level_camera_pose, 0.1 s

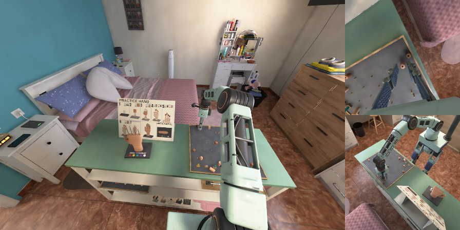R 221 667 658, 0 100 0, 32 0 95, 30. Base. Camera 1543, 0 65 76, 100 0 0
R555667415500600500532500595030 B500500500

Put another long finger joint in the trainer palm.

R555670415500600500532500595030
